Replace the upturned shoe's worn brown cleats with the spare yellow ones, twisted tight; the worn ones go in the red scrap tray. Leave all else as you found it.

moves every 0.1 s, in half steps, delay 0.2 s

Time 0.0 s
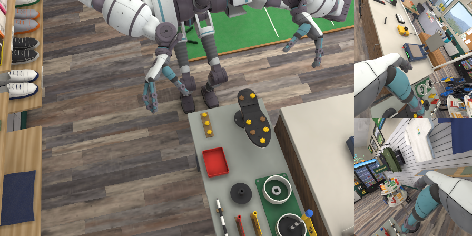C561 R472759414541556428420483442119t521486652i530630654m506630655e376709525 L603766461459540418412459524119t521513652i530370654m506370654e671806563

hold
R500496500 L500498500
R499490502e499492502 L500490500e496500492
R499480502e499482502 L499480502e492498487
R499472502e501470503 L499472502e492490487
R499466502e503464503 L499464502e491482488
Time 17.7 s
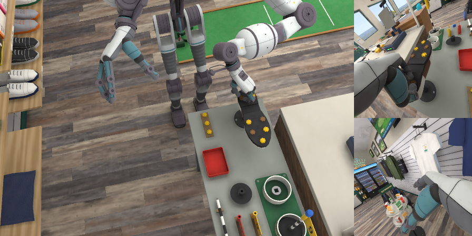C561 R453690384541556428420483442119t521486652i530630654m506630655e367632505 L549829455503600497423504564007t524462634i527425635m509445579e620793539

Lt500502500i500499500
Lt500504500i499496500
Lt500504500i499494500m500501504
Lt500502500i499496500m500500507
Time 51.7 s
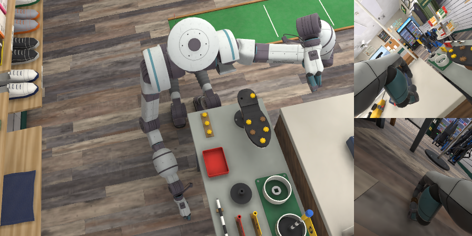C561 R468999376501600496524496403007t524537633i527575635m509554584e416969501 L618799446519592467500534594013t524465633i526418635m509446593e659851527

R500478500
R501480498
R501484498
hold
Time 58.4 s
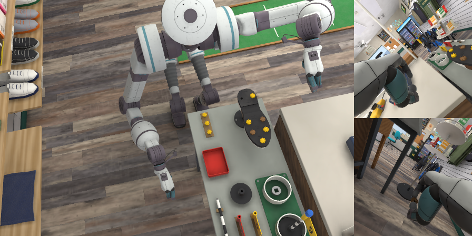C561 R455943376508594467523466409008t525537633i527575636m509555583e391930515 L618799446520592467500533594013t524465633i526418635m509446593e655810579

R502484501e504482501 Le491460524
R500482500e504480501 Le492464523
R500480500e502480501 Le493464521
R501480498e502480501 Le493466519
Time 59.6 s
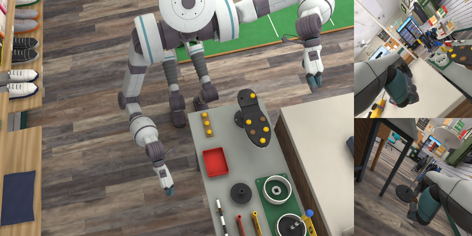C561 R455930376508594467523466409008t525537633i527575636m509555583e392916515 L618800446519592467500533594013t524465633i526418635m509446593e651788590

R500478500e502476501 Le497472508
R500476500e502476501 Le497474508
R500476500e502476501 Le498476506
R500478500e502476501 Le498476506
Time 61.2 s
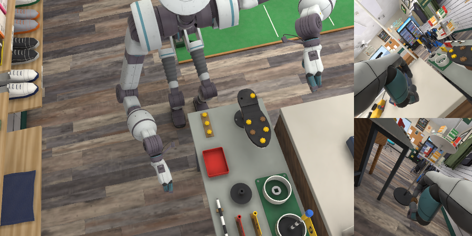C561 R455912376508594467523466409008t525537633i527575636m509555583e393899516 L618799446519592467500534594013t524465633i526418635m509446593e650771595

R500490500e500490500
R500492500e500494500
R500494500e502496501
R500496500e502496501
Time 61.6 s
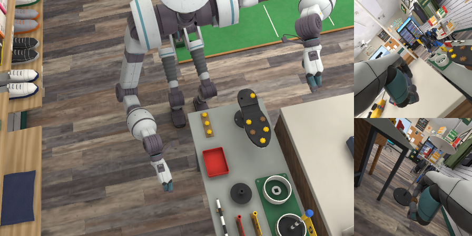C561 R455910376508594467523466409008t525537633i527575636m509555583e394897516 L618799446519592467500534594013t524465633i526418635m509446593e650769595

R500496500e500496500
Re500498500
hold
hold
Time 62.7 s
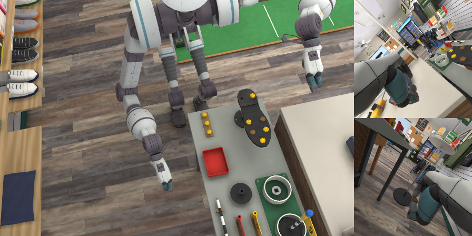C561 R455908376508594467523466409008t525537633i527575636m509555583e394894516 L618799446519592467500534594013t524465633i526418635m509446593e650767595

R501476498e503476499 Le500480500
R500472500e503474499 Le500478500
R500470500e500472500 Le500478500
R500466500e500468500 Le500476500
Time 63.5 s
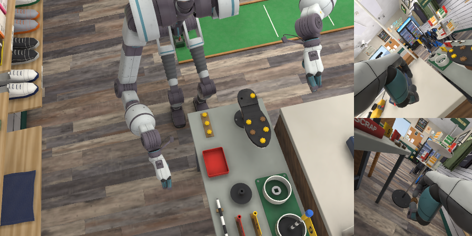C561 R455895376508594467523466409008t525537633i527575636m509555583e395882516 L618800446519592467500534594013t524465633i526418635m509446593e651757596

R500456500e500460500 Le501470498
R500456500e500460500 Le501472496
R500454500e500458500 Le501474496
R500452500e500456500 L500502500e501474496
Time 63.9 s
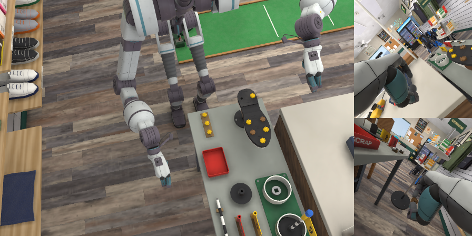C561 R455886375508594467523466409008t525537633i527575636m509555583e395873515 L618800446519592467500534594013t524465633i526418635m509446593e651751595

R500452500e500456500 Le501472496
R501454498e500456500 Le501474496
R501454498500498500500e500454500 Le502476494
R500452500e500454500 Le502474494
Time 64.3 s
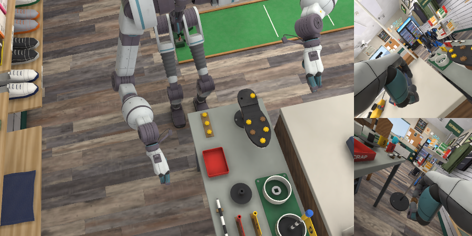C561 R455875375508594467523466409008t525537633i527575636m509555583e395864515 L618800446519592467500534594013t524465633i526418635m509446593e651745595

R500454500500500500500e501454503 Le502476494
R500458500e501454503 Le502478494
R500458500e501452503 Le502478494
R500460500e502452505 Le499480496
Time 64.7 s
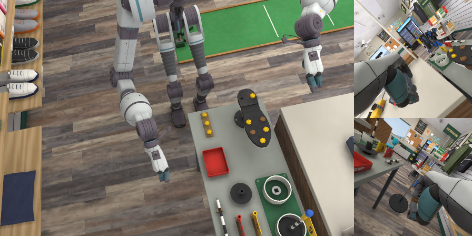C561 R455865375508594467523466409008t525537633i527575636m509555583e395854515 L618800446520592467500534594013t524465633i526418635m509446593e652740594

R500462500e502450505 Le499480496
R500468500e502450507 L500498500e499480496
R500468500e504454508 Le497484497
R499472502e502462507 L500500500e497488497
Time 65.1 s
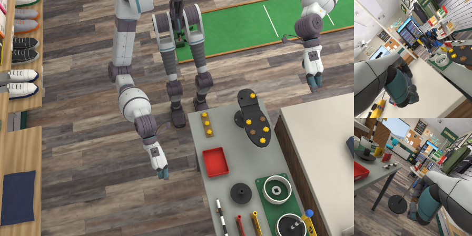C561 R455857375508594467523466409008t525537633i527575636m509555583e396843516 L618800446519592467500534594013t524465633i526418635m509446593e652735593

R499478502e501468504 Le499490497
R501482503e501474503 Le498492499
R500480500e502478501 L500496500e497494501
R500488500e501482503 L500498500e498496499
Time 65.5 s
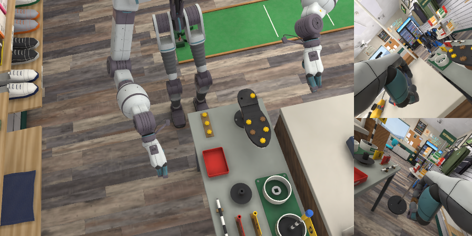C561 R455851375508594467523466409008t525537633i527575636m509555583e396836517 L618800446519592467500534594013t524465633i526418635m509446593e651733593

R500492500e501486503 L500494500
R500492500e502492501
R499498502502500501500e502498501
R499502502
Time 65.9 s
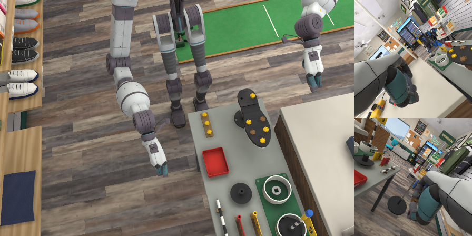C561 R455849375508594467523466409008t525537633i527575636m509555583e397833518 L618799446519592467500534594013t524465633i526418635m509446593e651732593

hold
hold
hold
R515496501
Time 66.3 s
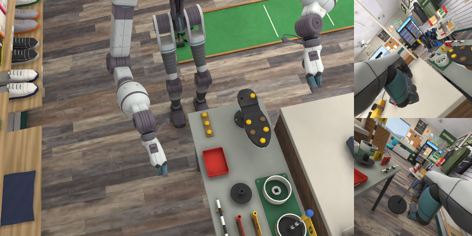C561 R455850376508594468523467409008t525537633i527575636m509555583e397833518 L618800446519592467500533594013t524465633i526418635m509446593e651732593

R528496504
R548496509499502497500
R564496510499506497500
R584498513500510494500e578518509
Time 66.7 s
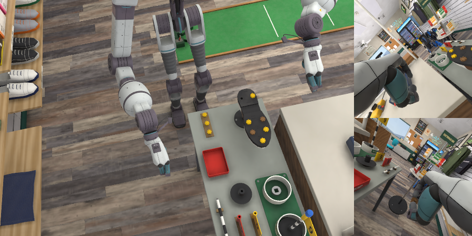C561 R460850377509594468523467408008t525537633i527575636m509555583e401834519 L618799446520592467500533594013t524465633i526418635m509446593e651732593

R600500517499514491500e559510500
R612504519500516489500e533500486
R614510520500518487500e518496474
R608514520500516487500t500504499i501495497m500500498e513492469
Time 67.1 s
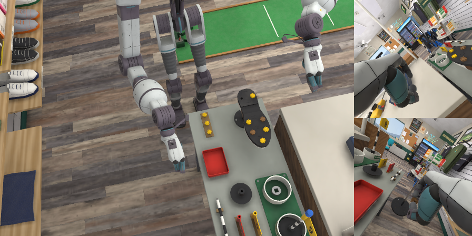C561 R481850381512594467512466407008t525537633i527575636m509555583e413836518 L618799446519592467500533594013t524465633i526418635m509446593e651732593

R596520517500512489500t500505499i501494497e522494474
R576516513498508493500m500501497e525494479
R560516511501504496500t501506498i501493497e516494480
R542512509e505494481 L500500500
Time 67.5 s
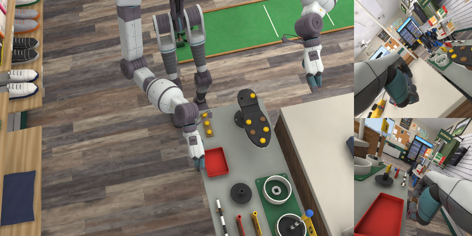C561 R502854384515593465499465406008t524537634i527574635m509555580e418835513 L618799446520592467500533594013t524465633i526418635m509446593e651732593

R526510505m500500499e499494485
R512506502e497496490
R504500499t500505498i501495497
Rt500503499i501497498m500500501
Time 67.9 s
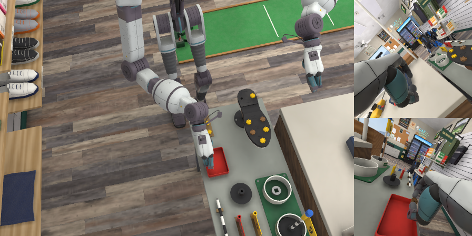C561 R508856385516593466499465406008t525536634i527574636m509556579e419834510 L618799446520592467500534594013t524465633i526418635m509446593e651732593

Rm500500502
Rm500499503
Ri500496498
R498508499
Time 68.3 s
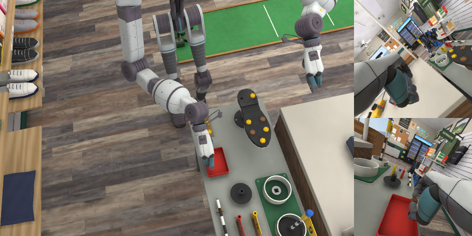C561 R509856385516593466499466406008t525536634i527575635m509555581e419834509 L618799446519592467500534594013t524465633i526418635m509446593e651732593

R498522499
R498536499
R500540500499500497500
R500538500
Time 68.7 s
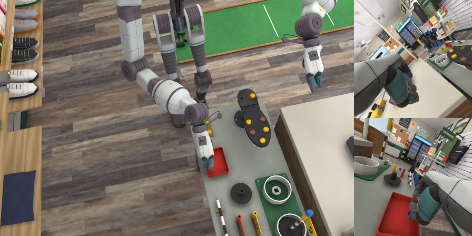C561 R508861385516593466499466406008t525536634i527575635m509555582e419834510 L618799446520592467500534594013t524465633i526418635m509446593e651732593

R500530500
R500516500
R500506500
hold
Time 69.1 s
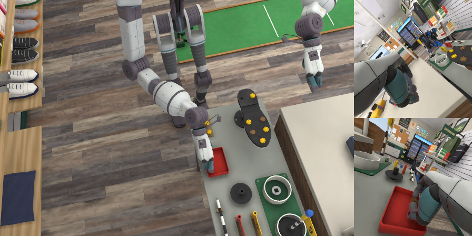C561 R508867385517592466498465406008t525536634i527575635m509555582e420835513 L618799446520592467500534594013t524465633i526418635m509446593e651732593

hold
R500500500
Rt500502499i500498499
Rt499500500i500499500
Rt500499500i500501500
hold
Rt501499500i500502500
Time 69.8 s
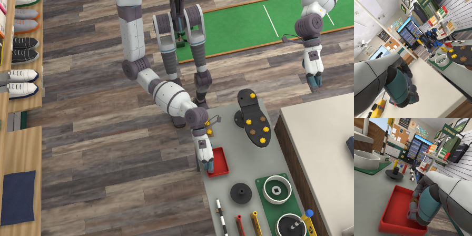C561 R508867385517592466498465406008t524536634i527575636m509555582e420835513 L618799446520592467500534594013t524465633i526418635m509446593e651732593

Rt500498500
Rt500496500i499504500m500500501
Rt499499500i499505500m500499506
Rt500501500m500500507
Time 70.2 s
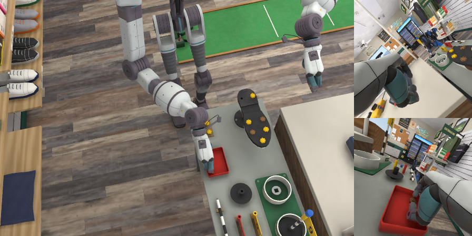C561 R508867385517592466498465406012t525534634i526577636m509555582e420835513 L618799446520592467500534594013t524465633i526418635m509446593e651732593

Rm500500507
R500496500m500500505
R500490500t500501500
R500484500m500500502e495496492 L489500500
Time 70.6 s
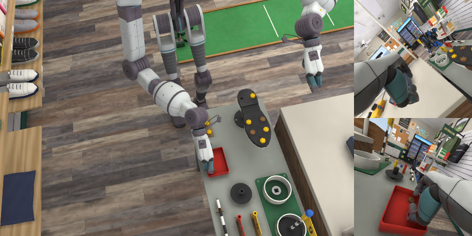C561 R508867385517592466498465406014t524534634i526582636m509554590e420835513 L618799446520592467500534594013t524465633i526418635m509446593e651732593

R500476500e493496489 L472502501500502500500
R492464499e491496490 L449506499500504500500
R483452500e483496489 L427512497501506498500
R462438499e465492490 L405514498501508498500
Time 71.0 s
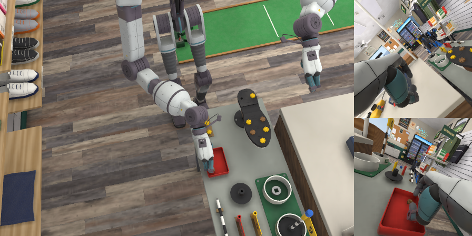C561 R508863385517592465498465406013t525534634i526582636m509554593e418834511 L614800446519592467501534594013t524465633i526418635m509446593e651734591

R434430500501500503500e444488490 L386516497502510501500
R409428499501498504500e421482490 L377518498501514503500
R392432499500496506500e405476493 L373522499501516503500
R381434500499496508500e393468496 L373524499501518504500
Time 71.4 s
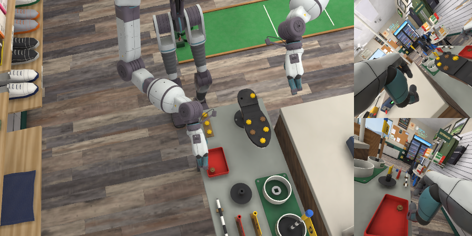C561 R498849385516592465499465406013t525535634i526582636m509554593e407832509 L592803445517593466507533594013t524465633i526418635m509446593e650744581

R377436498499494508500e389460496 L375524498500518506500
R375444500498494510500e386454499 L377530498499520508500
R375448500498494512500e382448502 L377534498500520506500
R375446500498494512500 L379534499502520505500
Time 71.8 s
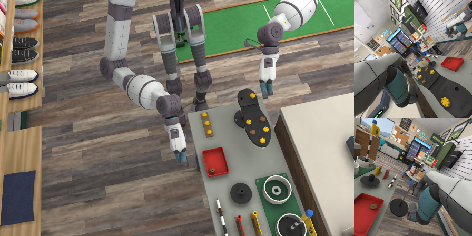C561 R472835385511593464504464407013t525535634i526582636m509554593e383824509 L564808444509593464519534592013t524465633i526418635m509446593e646758568

R373448499500494511500 L380538497507520505500
R375454500500494511500 L385546495513518505500e456558420
R381458500499494508500 L391554495518518502500e453550413
R396462499501496504500 L402564494521518501500e451544418
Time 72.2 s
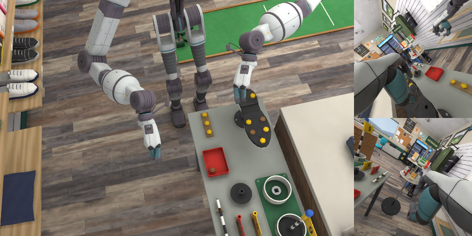C561 R445824385505593463512463408013t524535634i526582636m509554593e359810511 L538816444500594467531531590013t524465633i526418635m509446593e638773553

R413470499501498503500 L417580495523516500500e452542427
R435476498 L436592496524514498500e453536441
R455488501 L453608496522514497500e457536455
R473488499 L463606495518512498500e463532467
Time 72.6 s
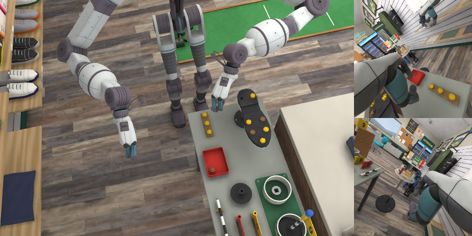C561 R424816385502593463516463408013t524535634i526582636m509554593e343797515 L517832444497599483542516589013t524465633i526418635m509446593e627782537

L473598499513508498500e467532480
R498498499 L481578500506506500500e476526489
L487562500502504501500
L496546501
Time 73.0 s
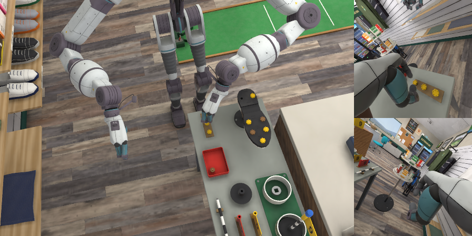C561 R419814385502593463516463408013t524535634i526582636m509554593e341795516 L510854443498600496549505587013t524465633i526418635m509446593e620789531

L497530501
L498520499500500500500
hold
hold
